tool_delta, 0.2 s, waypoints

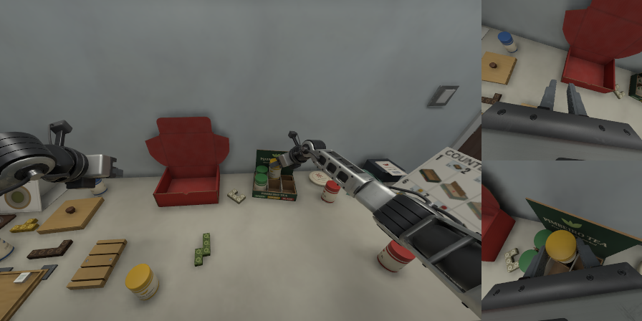R 166 421 594, -37 71 60, 85 0 53, 55. L -360 283 351, -10 71 70, 99 0 13, 22. Base. Camera 1359, 0 56 83, 100 0 0

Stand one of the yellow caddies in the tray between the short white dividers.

R496500504500500500495 L500500500 B500500500
